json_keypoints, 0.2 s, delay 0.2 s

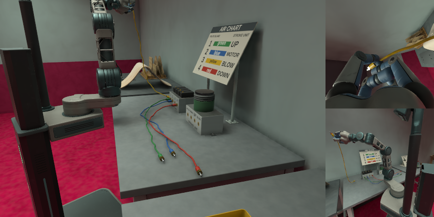R 578 270 633, 90 43 4, -36 82 -45, 0, tips 0 -15 156, -16 0 128, 0 0 147, 23 0 96. Base. Camera -270 -1094 420, 60 74 -31, 77 -63 -1
{"arm": {"points": [470.0, 219.0, 628.2, 582.0, 262.0, 637.9, 574.8, 278.4, 629.0], "thumb": [0.0, -14.6, 155.9], "index": [-15.6, 0.0, 128.0], "middle": [0.0, -0.2, 147.2], "ring": [22.5, 0.0, 96.5]}, "base": [0.0, 0.0, 0.000]}

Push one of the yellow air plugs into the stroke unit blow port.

{"arm": {"points": [391.9, 230.6, 618.8, 500.0, 283.4, 625.0, 490.5, 299.8, 618.5], "thumb": [0.0, 11.5, 137.1], "index": [-18.2, 0.0, 124.6], "middle": [0.0, -6.7, 145.8], "ring": [23.4, 0.0, 98.4]}}
